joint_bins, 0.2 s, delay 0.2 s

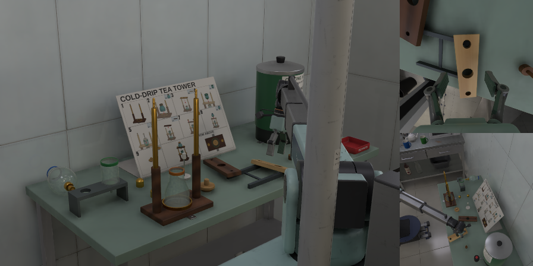R joints 43 87 235 235 8 -97 123, 720 -584 71, -3 23 -97, 25 -94 -23, 76. Torso joints 684. Base. Camera -512 799 791, 72 -60 -33, -64 -77 0

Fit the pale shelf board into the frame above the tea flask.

128 127 128 128 128 128 128 202 128 128 128 128
